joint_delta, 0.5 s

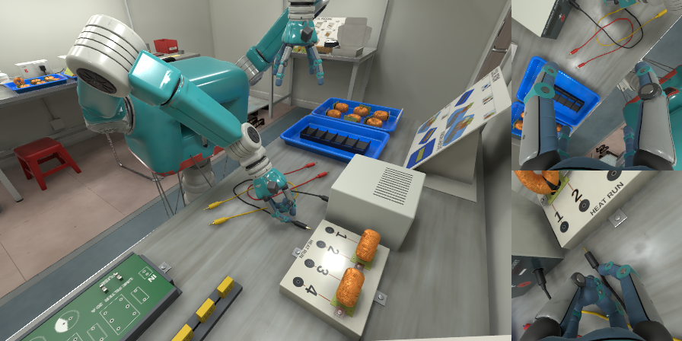R joints 130 37 -126 109 -117 38 104, 550 -78 26, 60 13 -79, -77 -18 -62, 0, tips 0 15 99, 12 0 123, 0 -15 77, -12 0 123. L joints 141 53 -93 89 -44 97 -26, 402 118 294, 0 0 -100, 0 -100 0, 126, tips 0 73 123, 73 0 123, 0 -73 123, -73 0 123. Torso joints 279. Base. Camera 798 -442 469, -58 58 -58, 72 69 -2

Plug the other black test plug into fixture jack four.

R468487504477470504512500t500509487i500500500m500498502r500500500 L500500500499500500499500
